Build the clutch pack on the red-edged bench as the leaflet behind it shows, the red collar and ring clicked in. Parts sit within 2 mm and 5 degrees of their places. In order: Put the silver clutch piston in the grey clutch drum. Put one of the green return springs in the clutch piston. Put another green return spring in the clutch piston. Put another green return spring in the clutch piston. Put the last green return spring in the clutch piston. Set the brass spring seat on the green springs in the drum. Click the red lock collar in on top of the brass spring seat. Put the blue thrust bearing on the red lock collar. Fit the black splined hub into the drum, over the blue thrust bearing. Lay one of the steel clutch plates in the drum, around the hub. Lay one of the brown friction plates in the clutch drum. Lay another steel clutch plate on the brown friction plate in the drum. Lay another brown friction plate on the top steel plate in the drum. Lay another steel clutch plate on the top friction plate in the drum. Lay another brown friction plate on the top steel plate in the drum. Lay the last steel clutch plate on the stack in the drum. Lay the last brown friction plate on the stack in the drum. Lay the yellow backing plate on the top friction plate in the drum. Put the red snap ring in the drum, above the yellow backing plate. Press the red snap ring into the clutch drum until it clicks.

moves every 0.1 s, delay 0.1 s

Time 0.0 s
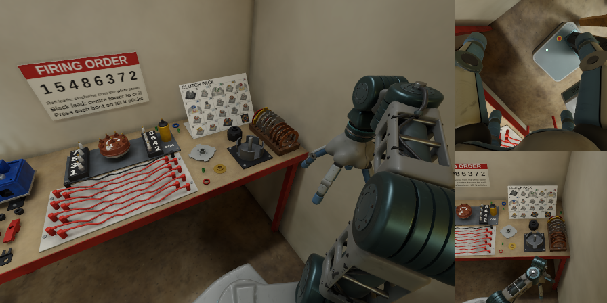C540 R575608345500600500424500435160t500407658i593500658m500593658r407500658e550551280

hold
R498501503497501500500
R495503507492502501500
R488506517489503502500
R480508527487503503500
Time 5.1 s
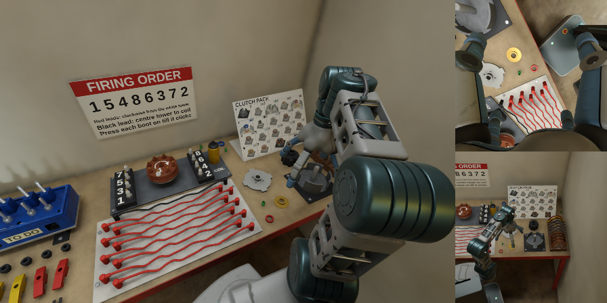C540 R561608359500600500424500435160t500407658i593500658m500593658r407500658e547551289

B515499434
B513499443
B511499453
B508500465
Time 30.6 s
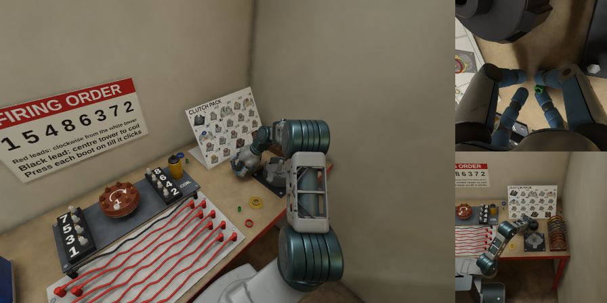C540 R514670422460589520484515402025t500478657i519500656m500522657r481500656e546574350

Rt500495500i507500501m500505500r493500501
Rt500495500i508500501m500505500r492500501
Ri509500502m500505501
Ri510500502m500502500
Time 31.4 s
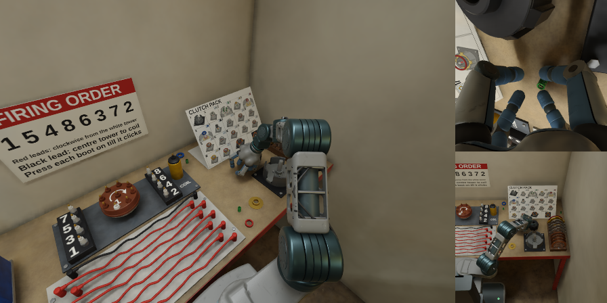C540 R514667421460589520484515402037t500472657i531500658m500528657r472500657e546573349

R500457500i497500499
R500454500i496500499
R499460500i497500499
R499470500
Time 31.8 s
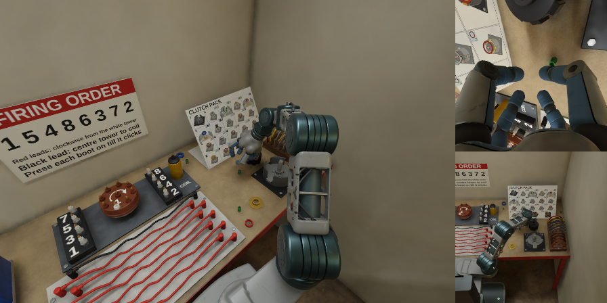C540 R514649421460589521484515403037t500472657i529500658m500528657r472500657e546567344

R500482500
R500492501
hold
hold
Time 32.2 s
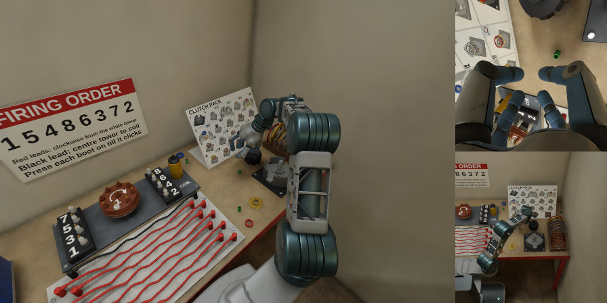C540 R514642422460589520484515402037t500472657i528500657m500528657r472500657e546565342

hold
hold
hold
R499501500
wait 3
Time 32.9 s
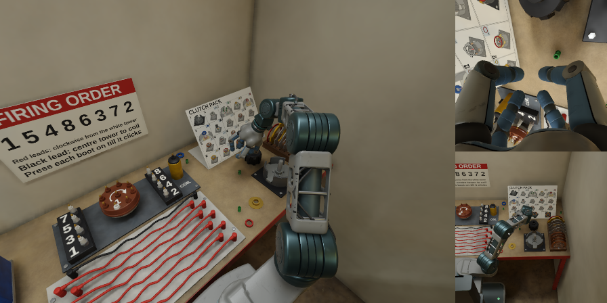C540 R513642422460589520484515402037t500472657i528500657m500528657r472500657e546565342

Rt500500501m500501501
Rt500491504i514500504m500510504r487500504
Rt500470507i547500505m500531507r456500505
Rt500451503i576500493m500552503r427500495
Rt500449497i578500481m500556497r420500480
Rt500461494i556500477m500541494r441500476
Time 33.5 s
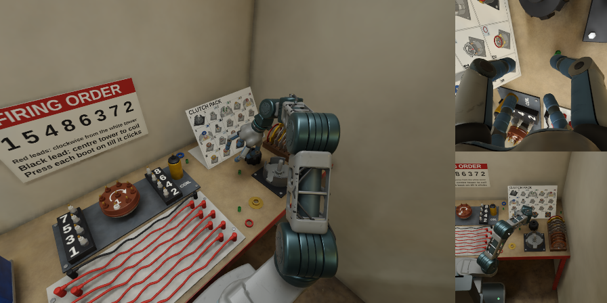C540 R513642422460589520484515402088t500445664i565500663m500552664r437500663e546565342

hold
Ri514500489r486500490
Rt500498499r493500495
Rt500505499m500496499
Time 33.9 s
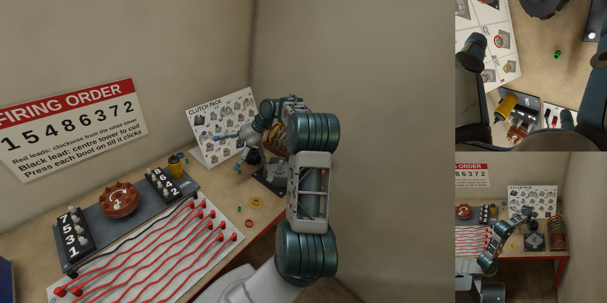C540 R513642422460589520484515402160t500407658i620500641m500592658r379500641e546565342

R501500499499503499500
R502500499498505498500t500510500m500490500
R502501499497505497500t500502501i499500501m500497501r501500501
R502502500497505497500t500503501i496500504m500496501r503500502
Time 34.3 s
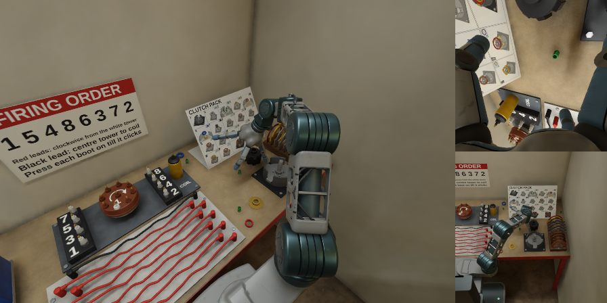C540 R514642421462590520481514403156t500413657i624500638m500588658r376500638e545564342

R502502500497506497500t500509500i501500500m500492500r501500500
R501502498497506497500t500502500i500500501m500498500r501500500
R501502499497506497500i499500501m500499500r502500502
R501502499497506497500t500505499i501500499m500495499r498500499
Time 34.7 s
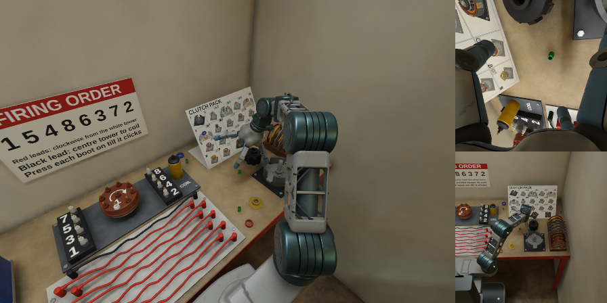C540 R515643421467592519473510404141t500420658i623500639m500580658r378500639e543564342

R500503499497505497500t500510499m500491499
R500503498497505496500t500510499m500491499
R500504499497506496500t500511500m500490500
R499504499497506497500t500512500m500489500
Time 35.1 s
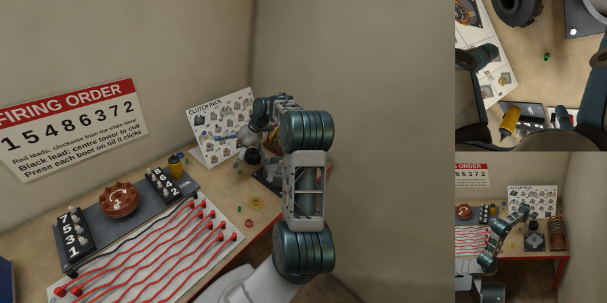C540 R515645420473595517466507406129t500427657i624500638m500574658r376500638e541563342

R499504499497505497500t500512500m500489500
R500503499497505497500t500512500m500489500
R500503499497506497500t500512500m500489500
R499504499498506497500t500512500m500489500
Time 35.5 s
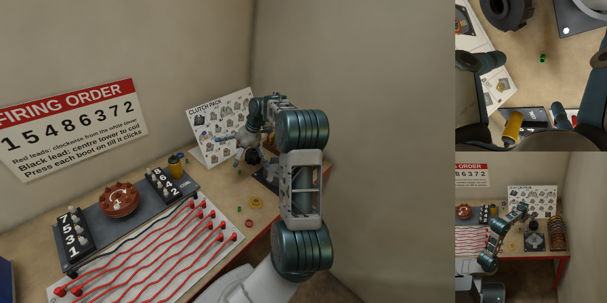C540 R515646420478596515458504409103t500440657i624500638m500563658r376500638e539563343

R498505499497506497500t500512500m500488500
R499505499497505497500t500512500m500488500
R500505500497505497500t500512500m500488500
R499505499497506497500t500512500m500487500
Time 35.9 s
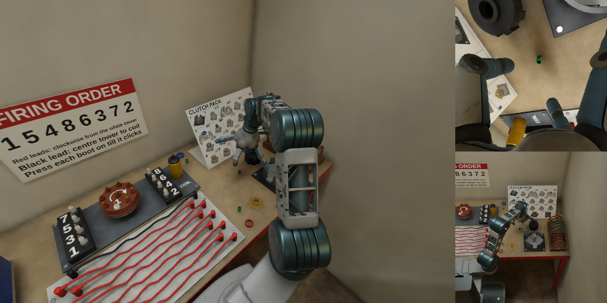C540 R515648419483598512451502413076t500455658i624500638m500550658r376500638e537563344

R498506499497506497500t500512500m500487500
R499507499497506496500t500512500m500487500
R499507500497505496500t500505500m500487500
R498507500497505497500t500506500m500487500
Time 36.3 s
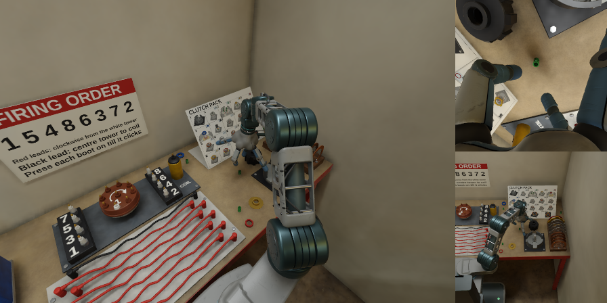C540 R515651419489599509443501418046t500470658i624500638m500535658r376500638e534564346

R499509499497506497500t500505500m500494500
R500511499498506497500t500506500m500493500
R499515499498504498500t500502499m500496498
R499517500t500502499i498500502m500494498r502500502
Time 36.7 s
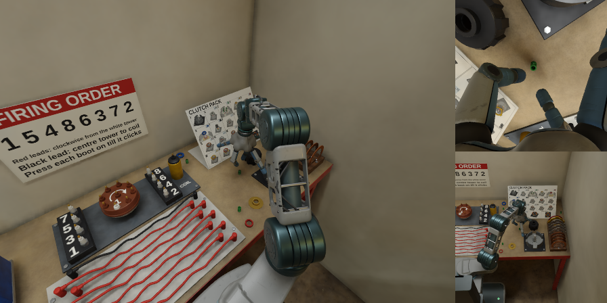C540 R515655419494600506437500423029t500477658i624500638m500525658r376500638e531565348

R500511501t500502499i499500500r501500501
R500504500i498500502r502500502
Rt500502500i498500502r502500502e502503499
Ri497500502r503500502
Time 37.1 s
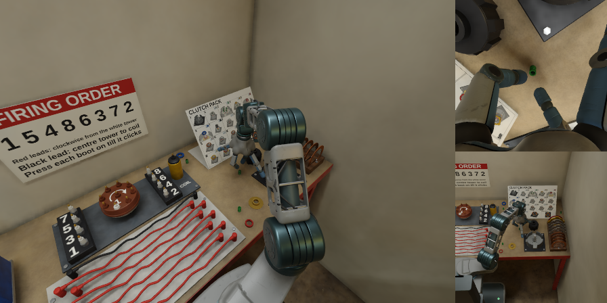C540 R515660419494600504436500424021t500479657i623500639m500519656r377500639e530567350

Ri498500502r503500502
R500501500t500499501i503500497m500502501r497500498
R500510500
R500519500i503500497
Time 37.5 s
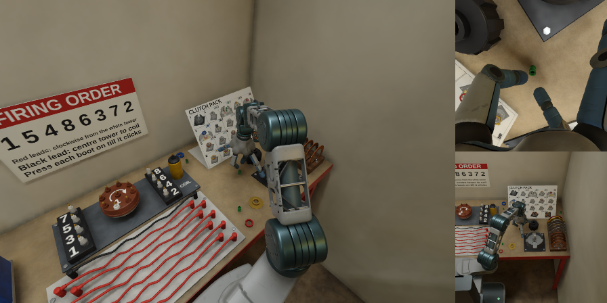C540 R515659419494600505436500424020t500480657i621500641m500519656r380500641e531567350

R499522500
R499520500500500499500
R499517500
R499513501
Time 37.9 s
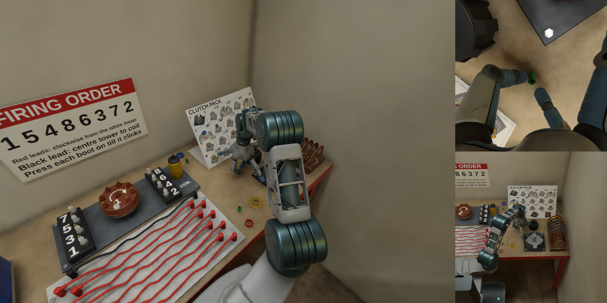C540 R514668419495600504436500424023t500479658i624500638m500521657r376500638e530570353

R500507500
hold
hold
Rt500506500m500496501
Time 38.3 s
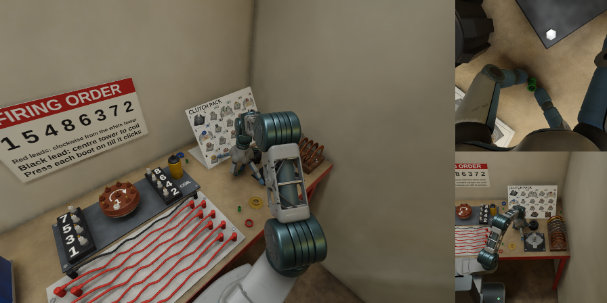C540 R514671419495600504436500424023t500479658i624500638m500521657r376500638e530571354

hold
Rt500506500m500495500
Rt500502499m500497499
Rt500503499i497500503m500496498r502500502
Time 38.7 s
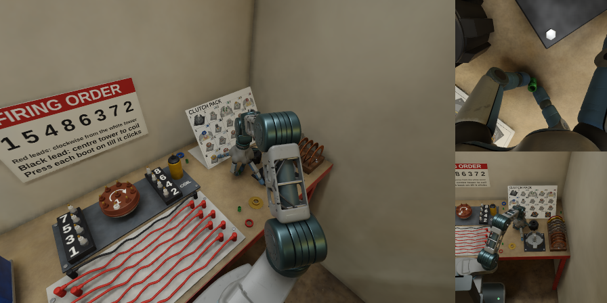C540 R514671419495600504436500424013t500485658i624500638m500517658r376500638e530571354

Ri499500501r501500500
Ri497500503m500497499r502500502
Ri496500504r503500502
Ri495500504r505500504
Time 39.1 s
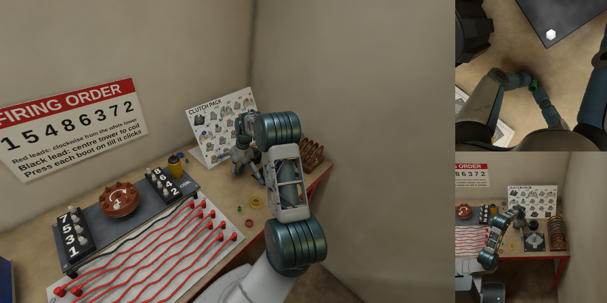C540 R514671419495600504436500424010t500486657i622500640m500515657r377500639e530571354

R500498500500501500500i498500502r505500504
R502491499500502500500t500502499r504500503
R504483499500505500500i498500501
R510478497500510500500i499500500r502500502
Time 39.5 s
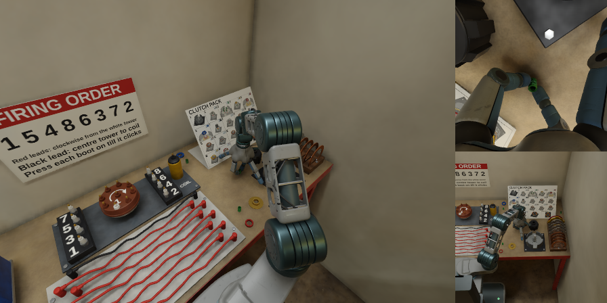C540 R515669419495600505434500425010t500486657i619500642m500515657r382500643e530570353

R516477495500515500500
R520478492500518500500i498500501
R522480489499519500500
R524481488499519500500
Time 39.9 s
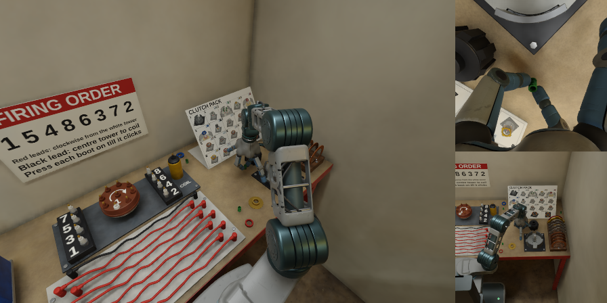C540 R522659416496600506419500442010t500486657i617500643m500515657r384500645e533566348

R526482487500519500500
R529484486500519500500
R531485485499519500500
R533488486499519500500
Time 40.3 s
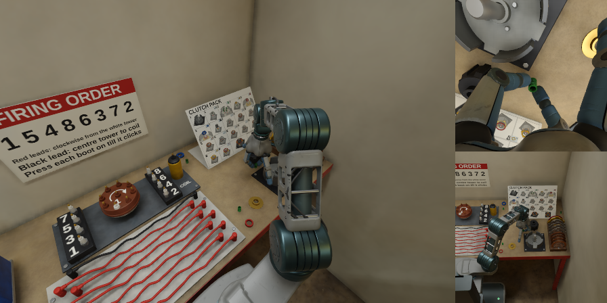C540 R533652410498600507406500467010t500486657i616500644m500515657r384500645e538561340

R536490488500519500500
R539494491500519500500e517499489
R541499495499519500500
R536507500499516499500
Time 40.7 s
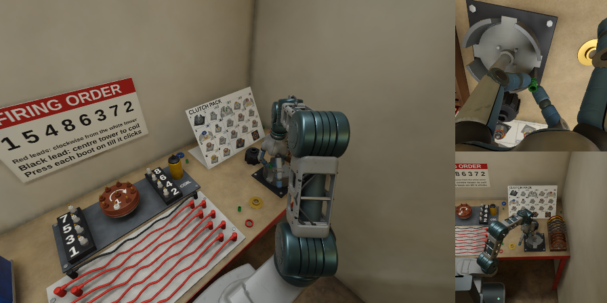C540 R549649405500600507400500495010t500486657i616500644m500515657r384500645e544559334

R526514505500511499500
R514519504500506500500
R506520501
R501514500
